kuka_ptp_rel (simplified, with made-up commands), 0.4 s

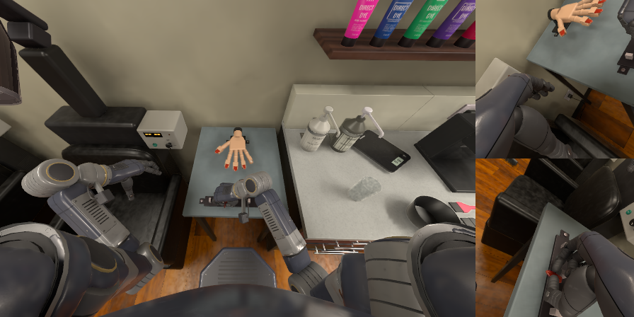R joints -72 5 43 100 26 -80 -52, 333 55 14, 0 1 -100, 17 98 1, 0, tips 18 35 106, 19 55 108, 7 44 67, -10 40 59, -21 40 54. L joints 54 16 -10 118 43 -115 -50, 359 329 152, 0 0 -100, -86 52 0, 96, tips 15 12 123, 21 -106 124, 4 -106 125, -12 -107 122, -28 -104 102. Torso joints 671. Base. Head 0 54. Camera 105 1 662, 58 0 -81, 0 -100 0

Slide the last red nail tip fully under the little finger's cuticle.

R: PTP_REL {A1 0.47, A2 0.78, A3 -0.08, A4 1.49, A5 -0.49, A6 -2.10, A7 0.47}
R: SET_middle({middle_x 0.0, middle_y 0.1, middle_z -1.9})
R: SET_ring({ring_x 0.1, ring_y 0.9, ring_z -0.7})
R: SET_little({little_x -0.5, little_y 1.2, little_z -1.2})
